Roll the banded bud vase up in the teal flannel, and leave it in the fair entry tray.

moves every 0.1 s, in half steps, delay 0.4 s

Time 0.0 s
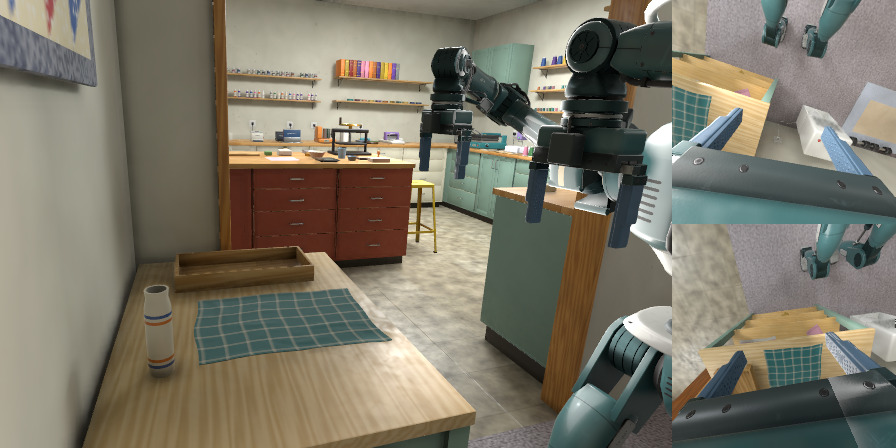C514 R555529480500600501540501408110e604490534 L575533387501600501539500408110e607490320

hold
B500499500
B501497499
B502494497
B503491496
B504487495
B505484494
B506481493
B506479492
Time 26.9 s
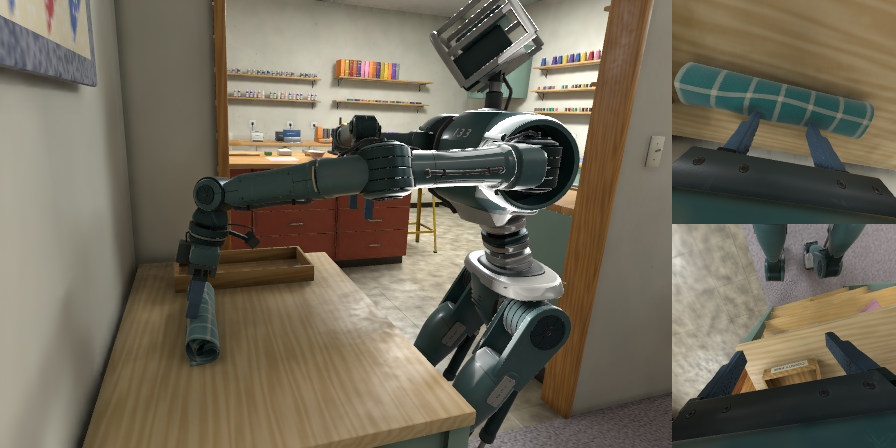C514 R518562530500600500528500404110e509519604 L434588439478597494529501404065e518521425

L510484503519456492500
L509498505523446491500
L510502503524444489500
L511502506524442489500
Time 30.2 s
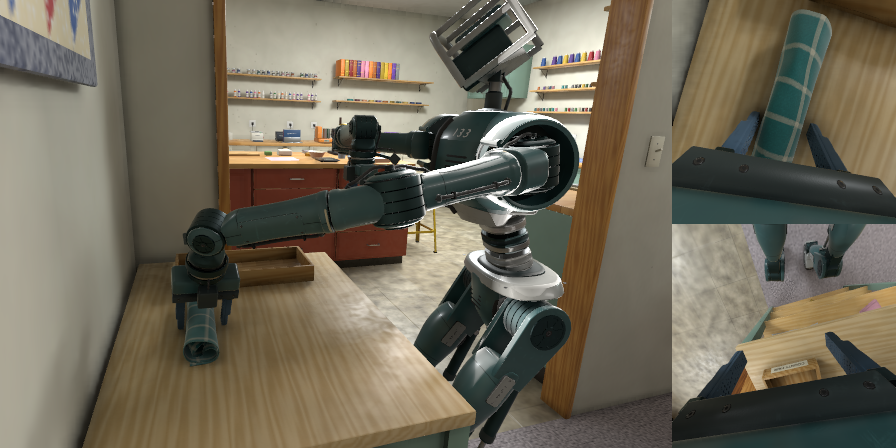C514 R518562530500600500528500404110e509519604 L438596442481591536593505537063e522530418

L500500500500500500490
L500502500500500500490
hold
hold
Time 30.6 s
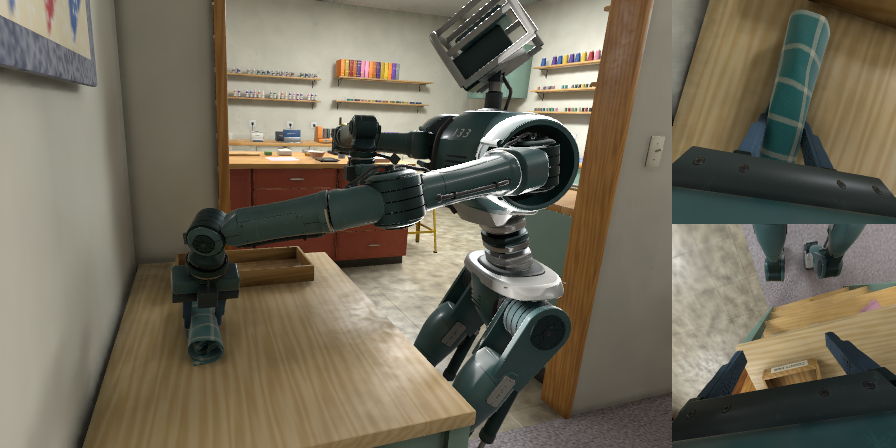C514 R518562530500600500528500404110e509519604 L438596442481591536593505537044e522530418

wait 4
L507462504500492500500
L516426505500484500500
L518408507500482503500
Re499500502 L519416515502480501500e522442464
L512438533503472500500
L509460552503460500500
L505482569503452500500
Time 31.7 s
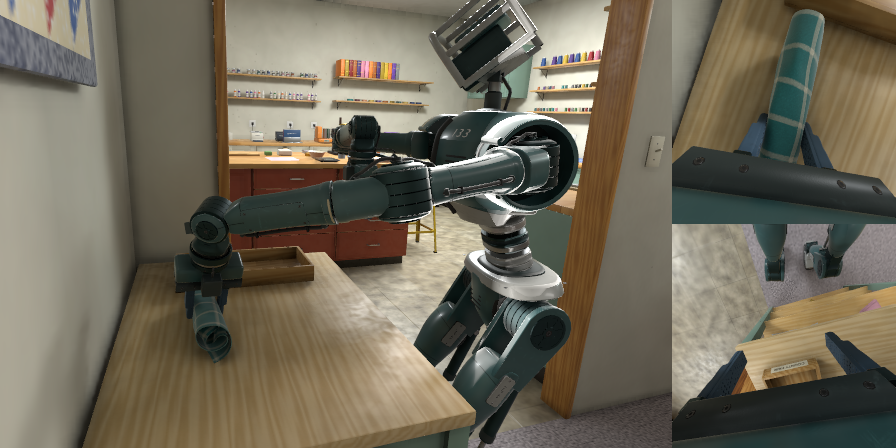C514 R518562530500600500528500404110e509519604 L440589443479591534590505542044e525525412

L504494581503448500500
L503500585503446500500
L506500585503446500500
L507502583503446500500
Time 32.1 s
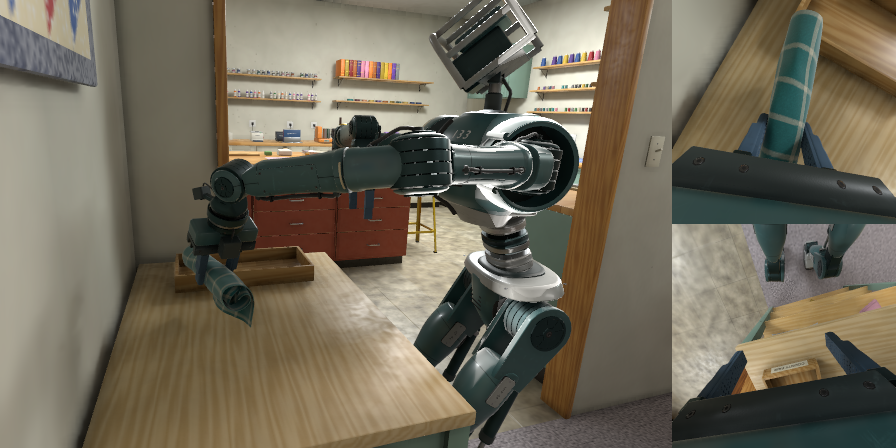C514 R518562530500600500528500404110e509519604 L443576449472591530579505561044e528514407

L506502585503446500500
L504500583502446501500e468470583
L507500583502444501500
L508500582503444500500
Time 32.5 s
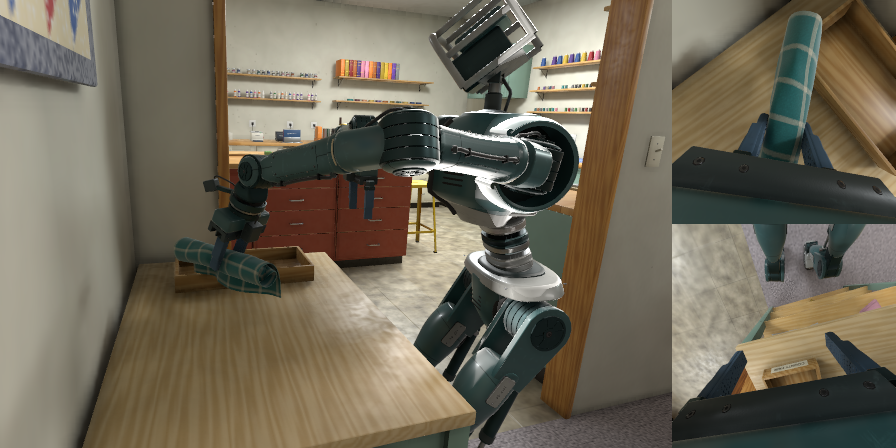C514 R518562530500600500528500404110e509519604 L444575467463591518550503586044e524508414

L508502582503446500500
L507502583503446500500
L509502580503450500500
L508500550502468501500
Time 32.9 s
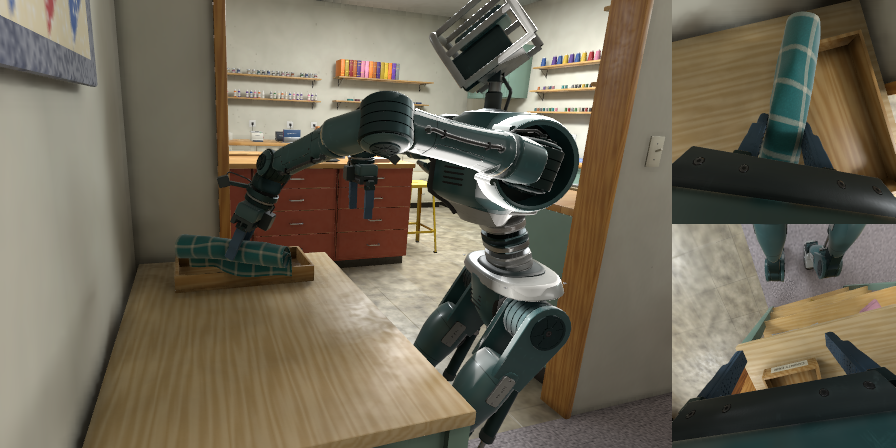C514 R518562530500600500528500404110e509519604 L445576485459591503512502599044e517502432

hold
L500500497502498501500
hold
hold
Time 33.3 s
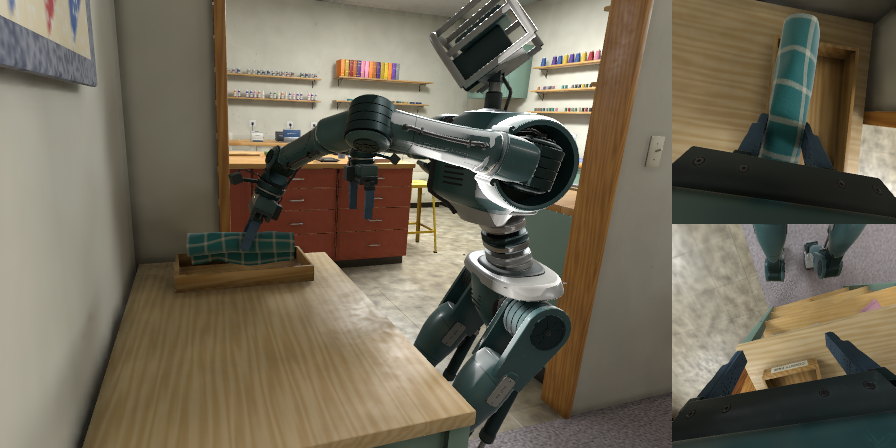C514 R518562530500600500528500404110e509519604 L447577502461592489473501596044e514503453

hold
L500498500
hold
hold
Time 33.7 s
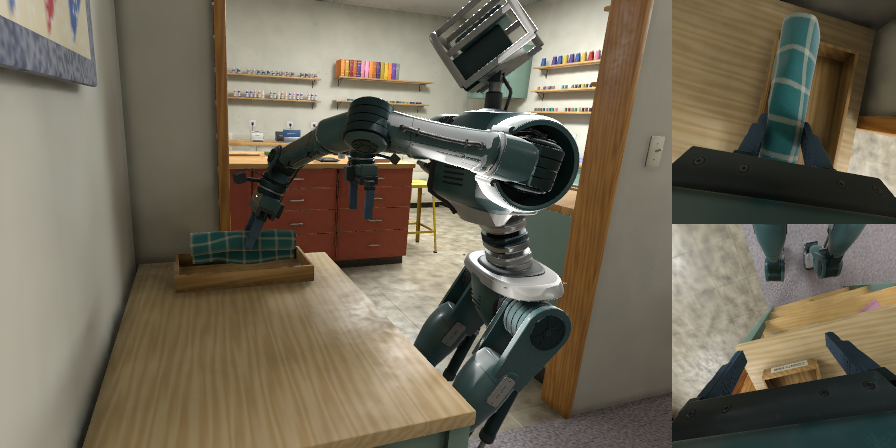C514 R518562530500600500528500404110e509519604 L447577504461591487468500595044e514504455

hold
hold
hold
hold
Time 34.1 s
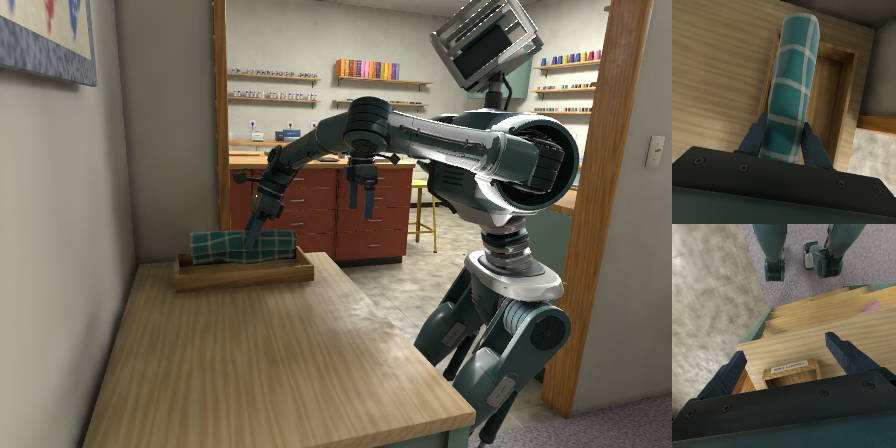C514 R518562530500600500528500404110e509519604 L447577504461591487468500595044e514504455

hold
hold
hold
hold
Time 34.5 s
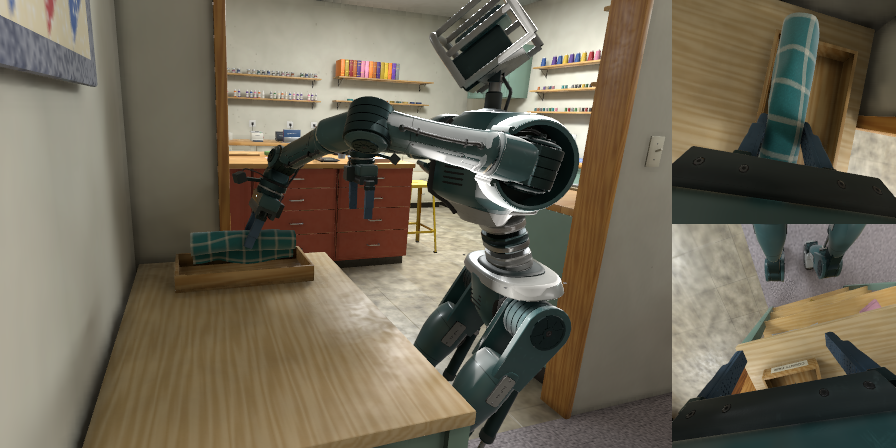C514 R518562530500600500528500404110e509519604 L447577504461591487468500595044e514504455

hold
hold
hold
hold
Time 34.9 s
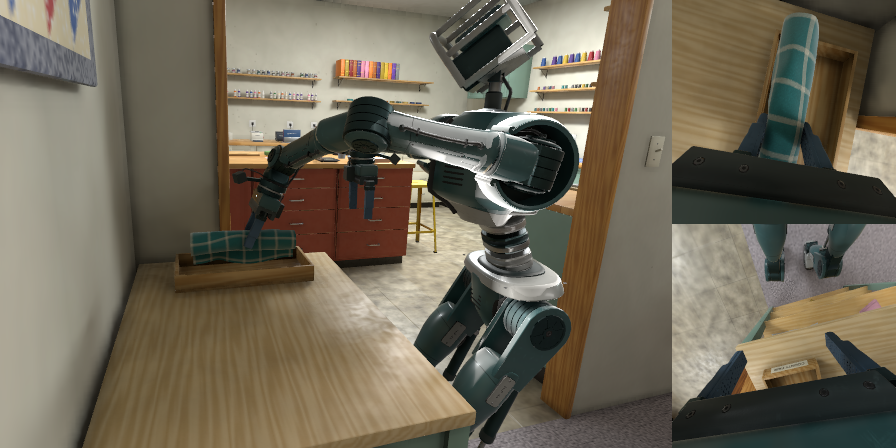C514 R518562530500600500528500404110e509519604 L447577504461591487468500595044e514504455

hold
hold
hold
hold
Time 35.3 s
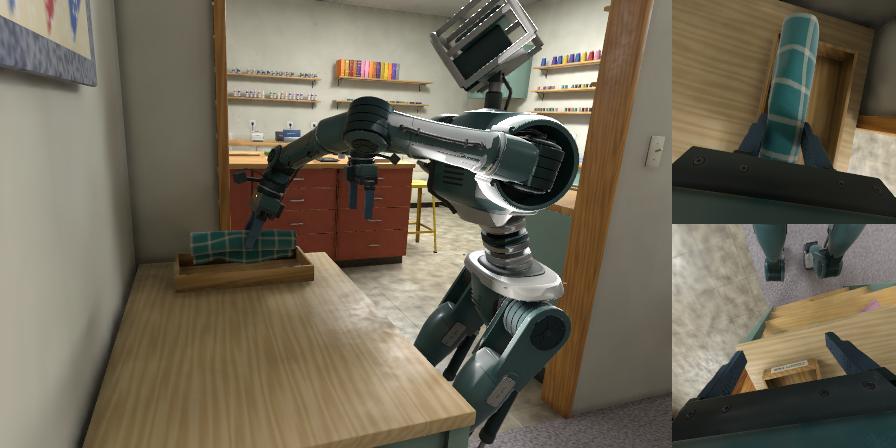C514 R518562530500600500528500404110e509519604 L447577504461591487468500595044e514504455

hold
L498528506
L496556515
L494562523
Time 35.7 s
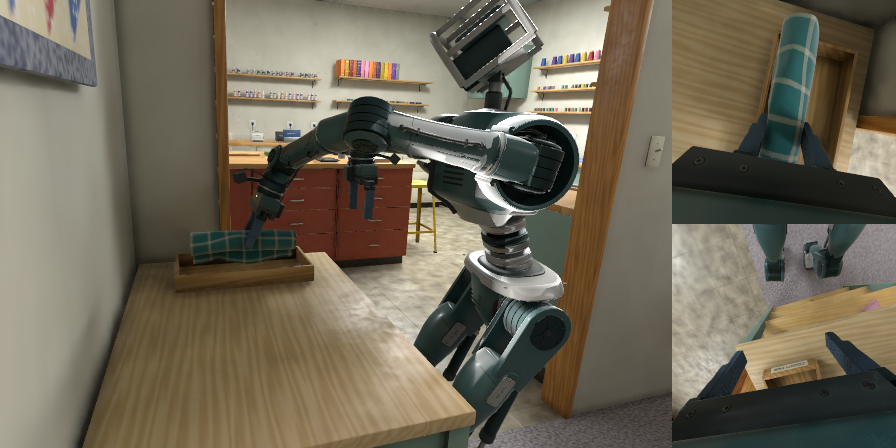C514 R518562530500600500528500404110e509519604 L447577504461591487468500595044e514504455

L490548531
L489540535
L488538534
L492530522
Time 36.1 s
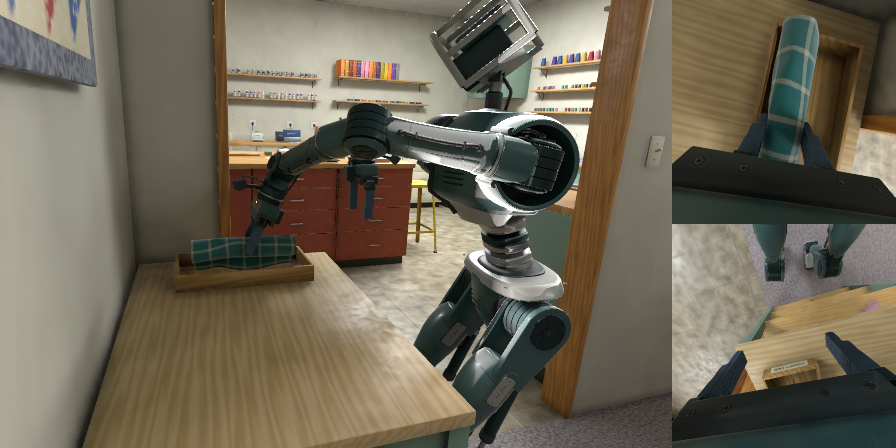C514 R518562530500600500528500404110e509519604 L447583506462591487468500595044e513508458

L497522510
hold
L500502500
hold
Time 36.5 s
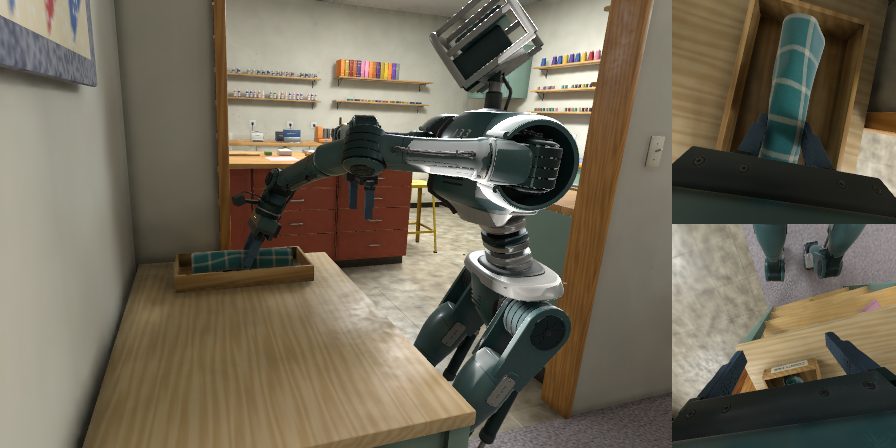C514 R518562530500600500528500404110e509519604 L445592513462591487468500595044e513517467

hold
L500500500500500500524
hold
hold
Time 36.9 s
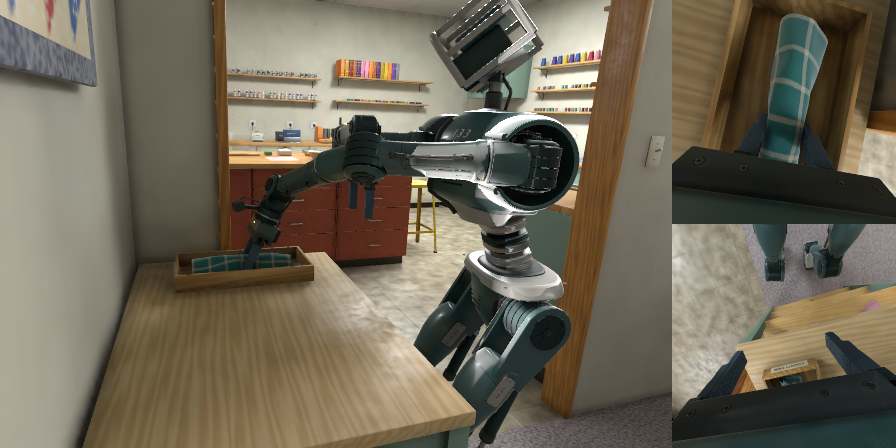C514 R518562530500600500528500404110e509519604 L444595514461591487468500595044e513520469

hold
hold
hold
hold
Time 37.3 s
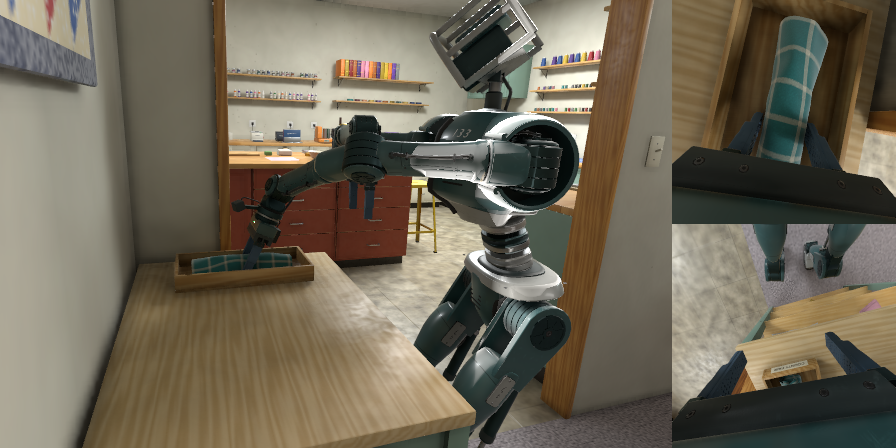C514 R518562530500600500528500404110e509519604 L444595514461591487468500595063e513520469

L499500502
L500494503
L503464503
L507432501500500500540
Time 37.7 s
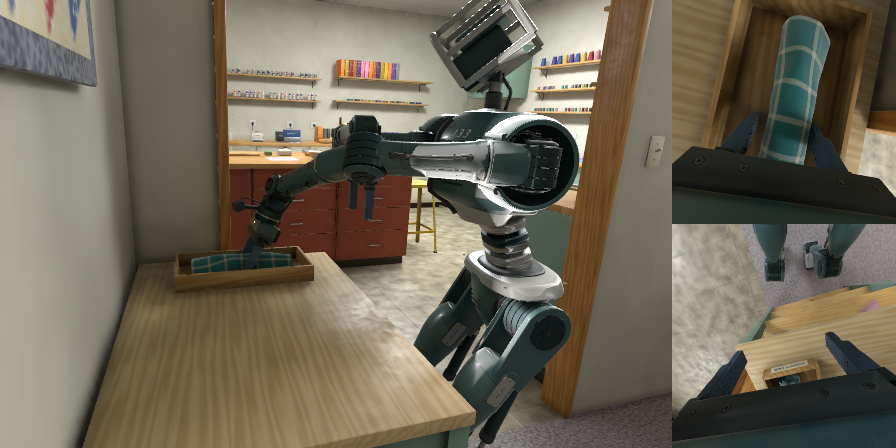C514 R518562530500600500528500404110e509519604 L444595514461591487468500595068e513520469

L515420494500500500540
L524422486500500500540
L535428469498500499534
L545436454
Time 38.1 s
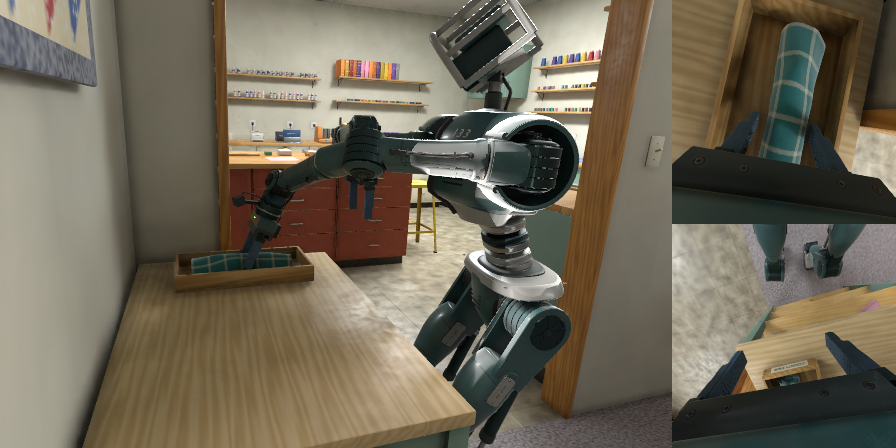C514 R518562530500600500528500404110e509519604 L445590514461591487468500595068e513518469

L553438442
L557440440501498498500
L557438440
L552444447
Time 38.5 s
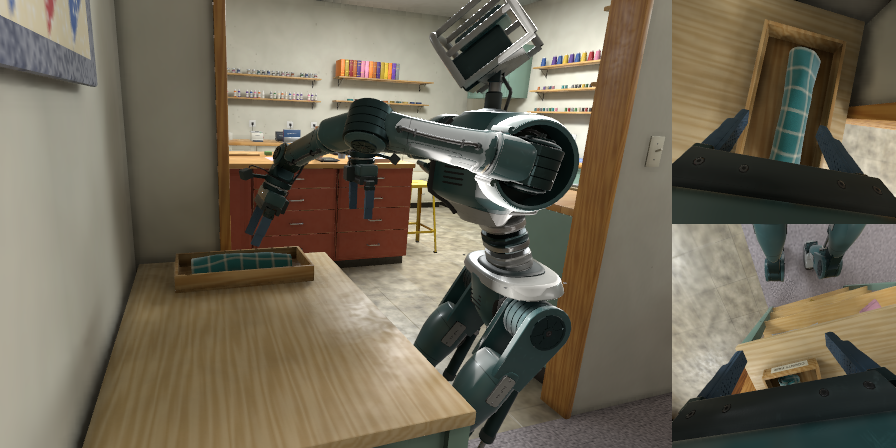C514 R518562530500600500528500404110e509519604 L451574510461591487469500595099e514504460

L534466465
L513490487
hold
hold
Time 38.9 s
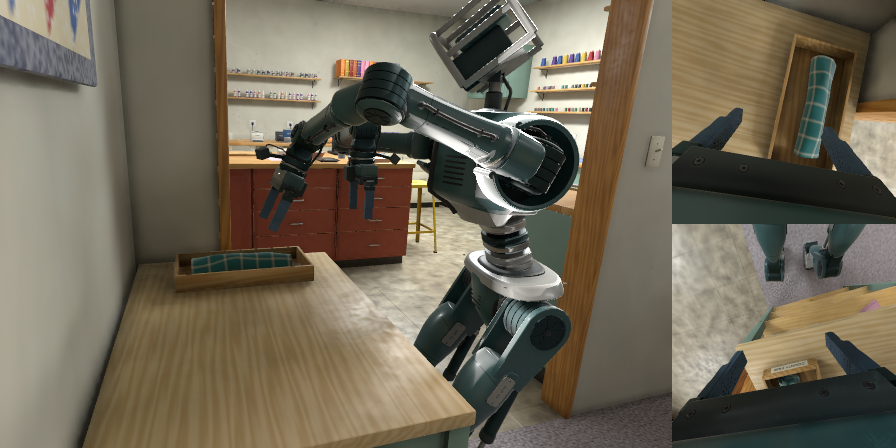C514 R518562530500600500528500404110e509519604 L463560497461591487468500595110e518491443

hold
hold
hold
hold
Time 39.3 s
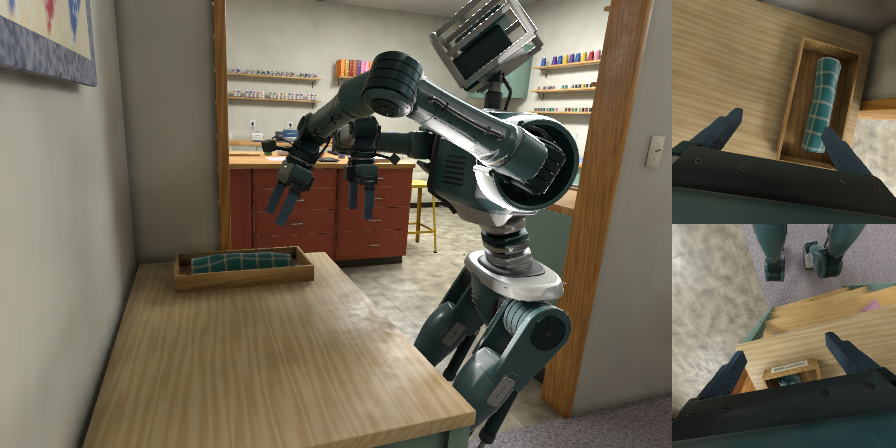C514 R518562530500600500528500404110e509519604 L466558494461591487468500595110e521487438

hold
hold
hold
hold
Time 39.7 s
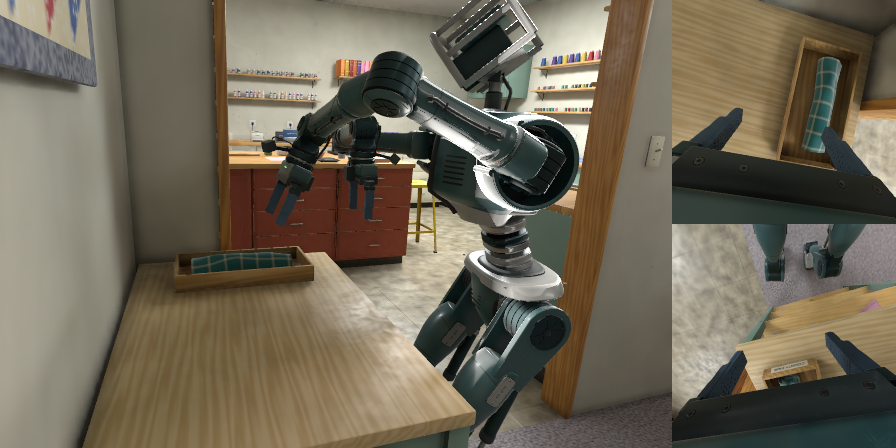C514 R518562530500600500528500404110e509519604 L466558494462591487468500595110e521487438

hold
hold
hold
hold
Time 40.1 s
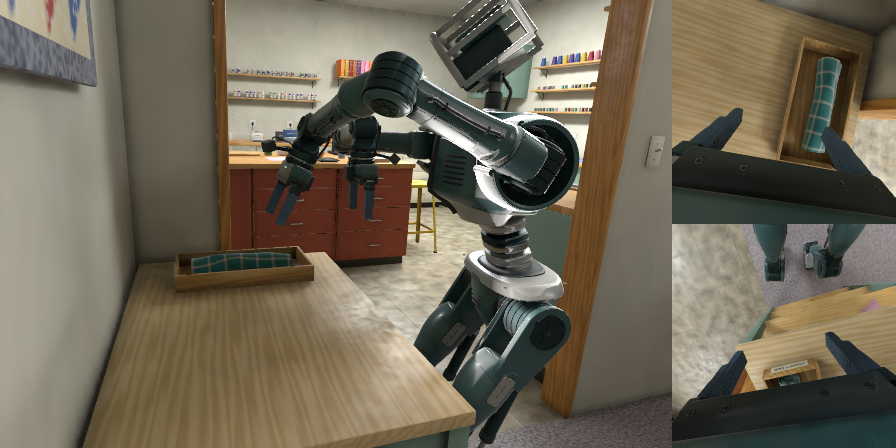C514 R518562530500600500528500404110e509519604 L466558494462591487468500595110e521487438

done
